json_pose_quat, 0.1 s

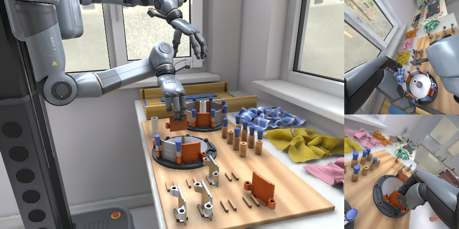R 412 -221 105, 3 -9 -100, -2 -100 9, 0, tips 16 40 123, 24 53 125, 6 53 124, -13 42 56. L 499 -30 274, 1 -1 -100, -65 76 -1, 96, tips 17 13 122, 29 -106 123, 6 -107 125, -18 -107 121. Base. Camera 236 -916 368, 20 92 -34, 97 -23 -4
{"right": {"position": [0.412, -0.221, 0.105], "rotation": [0.045, 0.999, -0.008, 0.018], "gripper": 0.000, "thumb": [0.016, 0.040, 0.123], "index": [0.024, 0.053, 0.125], "middle": [0.006, 0.053, 0.124], "ring": [-0.013, 0.042, 0.056]}, "left": {"position": [0.499, -0.030, 0.274], "rotation": [0.003, -0.344, 0.939, -0.004], "gripper": 0.096, "thumb": [0.017, 0.013, 0.122], "index": [0.029, -0.106, 0.123], "middle": [0.006, -0.107, 0.125], "ring": [-0.018, -0.107, 0.121]}, "base": [0.000, 0.000, 0.000]}

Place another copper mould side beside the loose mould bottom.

{"right": {"position": [0.411, -0.218, 0.088], "rotation": [0.041, 0.999, -0.015, 0.022], "thumb": [0.023, 0.074, 0.103], "index": [0.022, 0.031, 0.114], "middle": [0.006, 0.038, 0.114]}, "left": {"position": [0.499, -0.030, 0.275]}}
